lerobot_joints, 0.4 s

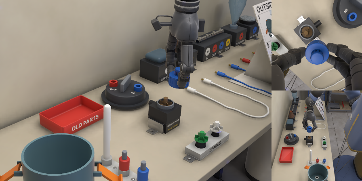R joints 145 10 -123 123 -43 34 -118, 549 66 135, 1 0 -100, 77 -64 1, 43, tips 0 -34 176, 15 31 178, -15 32 178. Torso joints 466. Camera -43 921 616, 58 -67 -46, -74 -67 4
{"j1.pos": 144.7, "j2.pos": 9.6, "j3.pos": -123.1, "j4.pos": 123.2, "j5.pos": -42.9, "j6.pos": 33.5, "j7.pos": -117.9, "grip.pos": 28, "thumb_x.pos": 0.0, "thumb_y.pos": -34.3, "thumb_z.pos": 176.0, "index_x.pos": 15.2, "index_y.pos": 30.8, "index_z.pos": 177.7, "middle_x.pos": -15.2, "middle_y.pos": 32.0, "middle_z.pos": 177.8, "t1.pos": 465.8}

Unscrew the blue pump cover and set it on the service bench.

{"j1.pos": 143.4, "j2.pos": 15.2, "j3.pos": -127.0, "j4.pos": 128.1, "j5.pos": -44.5, "j6.pos": 29.0, "j7.pos": -122.2, "grip.pos": 19, "thumb_x.pos": 0.0, "thumb_y.pos": -4.5, "thumb_z.pos": 165.4, "index_x.pos": 15.2, "index_y.pos": 9.3, "index_z.pos": 170.8, "middle_x.pos": -15.2, "middle_y.pos": 8.1, "middle_z.pos": 170.3, "t1.pos": 465.5}
